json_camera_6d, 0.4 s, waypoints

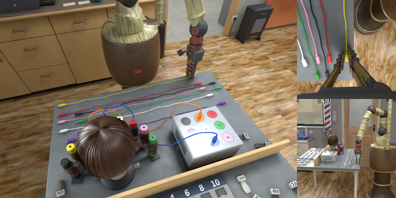R 245 -138 1006, 5 67 74, -28 -70 66, 12. Base. Camera 674, -2 -68 -74
{"arm": {"position": [0.245, -0.138, 1.006], "rotation": [-0.958, 0.243, -0.150, -0.281, -0.700, 0.657], "gripper": 0.012}, "base": [0.000, 0.000, 0.000]}

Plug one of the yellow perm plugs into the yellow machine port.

{"arm": {"position": [0.237, -0.164, 0.911], "rotation": [-0.996, -0.037, 0.083, 0.078, -0.817, 0.571], "gripper": 0.000}, "base": [0.000, 0.000, 0.000]}
